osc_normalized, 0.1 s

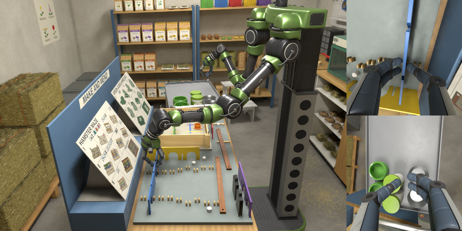R 369 -576 1088, 22 -29 -93, -97 -20 -16, 13, tips 0 -16 145, 12 15 147, -12 15 147. L 720 448 952, -10 1 -99, 99 -4 -10, 10, tips 0 14 145, 12 -13 146, -12 -13 147. Base. Camera 609 1602 1710, 1 -91 -40, -100 1 -4

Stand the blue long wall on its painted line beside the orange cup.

[0.000, 0.000, 0.000, 0.000, 0.000, 0.000, 0.80, 0.000, 0.000, 0.000, 0.000, 0.000, 0.000, 0.000, 0.000, 0.000, -0.001, 0.000, -0.003, 0.000, 0.000, 0.000, 0.97, 0.000, -0.009, 0.000, 0.000, 0.014, 0.000, 0.000, 0.012, 0.000, 0.000, 0.000, 0.000]
